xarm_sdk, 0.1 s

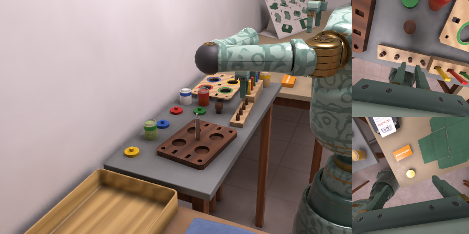R 382 -400 224, 0 -1 -100, 14 -99 1, 110. L 390 139 90, 0 0 -100, 34 -94 0, 24. Base. Camera -338 1256 705, 62 -63 -47, -73 -68 -5
right.set_servo_cartesian([382.5, -400.4, 224.0, 179.7, 0.0, 8.3])
right.set_gripper_position(850)
left.set_servo_cartesian([390.3, 138.9, 90.0, 179.8, 0.1, 20.0])
left.set_gripper_position(188)
base.move(0.0, 0.0, 0.0)

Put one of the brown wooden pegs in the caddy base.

right.set_servo_cartesian([382.5, -400.3, 224.0, 179.7, 0.0, 8.3])
left.set_servo_cartesian([389.2, 139.0, 63.7, 180.3, -0.4, 20.0])
base.move(0.0, 0.1, 0.0)
